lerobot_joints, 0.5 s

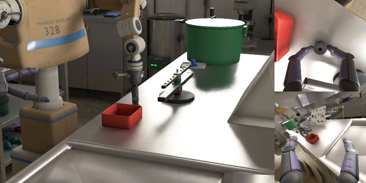R joints -4 69 25 71 -81 54 129, 371 -463 223, 56 82 -14, 75 -57 -34, 126, tips 0 -74 146, 0 74 147. L joints 97 -11 -123 69 -60 18 118, 407 39 19, 0 1 -100, -57 82 0, 35, tips 0 26 146, 0 -25 146. Torso joints 576. Base. Camera 1250 -1435 585, -47 83 -29, 87 49 0
{"right_j1.pos": -4.5, "right_j2.pos": 69.1, "right_j3.pos": 25.0, "right_j4.pos": 70.7, "right_j5.pos": -80.8, "right_j6.pos": 53.9, "right_j7.pos": 128.6, "right_grip.pos": 100, "right_thumb_x.pos": 0.0, "right_thumb_y.pos": -74.4, "right_thumb_z.pos": 146.1, "right_index_x.pos": 0.0, "right_index_y.pos": 73.6, "right_index_z.pos": 146.7, "left_j1.pos": 97.4, "left_j2.pos": -11.1, "left_j3.pos": -122.9, "left_j4.pos": 68.8, "left_j5.pos": -59.9, "left_j6.pos": 18.1, "left_j7.pos": 117.6, "left_grip.pos": 28, "left_thumb_x.pos": 0.0, "left_thumb_y.pos": 26.1, "left_thumb_z.pos": 146.0, "left_index_x.pos": 0.0, "left_index_y.pos": -25.5, "left_index_z.pos": 146.3, "t1.pos": 575.8, "forward.pos": 0.0, "left.pos": 0.0, "turn_left.pos": 0.0}

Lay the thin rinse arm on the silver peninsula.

{"right_j1.pos": -4.6, "right_j2.pos": 69.0, "right_j3.pos": 25.2, "right_j4.pos": 70.8, "right_j5.pos": -80.9, "right_j6.pos": 53.8, "right_j7.pos": 128.6, "right_grip.pos": 100, "right_thumb_x.pos": 0.0, "right_thumb_y.pos": -74.4, "right_thumb_z.pos": 146.1, "right_index_x.pos": 0.0, "right_index_y.pos": 73.6, "right_index_z.pos": 146.8, "left_j1.pos": 103.7, "left_j2.pos": -6.7, "left_j3.pos": -119.8, "left_j4.pos": 78.7, "left_j5.pos": -60.5, "left_j6.pos": 16.0, "left_j7.pos": 114.1, "left_grip.pos": 43, "left_thumb_x.pos": 0.0, "left_thumb_y.pos": 35.1, "left_thumb_z.pos": 146.0, "left_index_x.pos": 0.0, "left_index_y.pos": -35.4, "left_index_z.pos": 146.3, "t1.pos": 575.8, "forward.pos": 0.0, "left.pos": -0.1, "turn_left.pos": 0.0}
